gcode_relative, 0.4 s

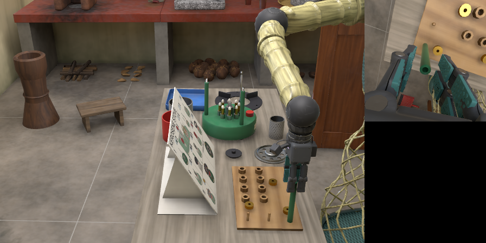R 645 394 160, 0 0 -100, -18 -98 0, 40. Camera 1159 1412 943, -16 -87 -47, -98 19 -2

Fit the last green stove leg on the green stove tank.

G91 G1 X-0.1 Y-0.5 Z-19.5
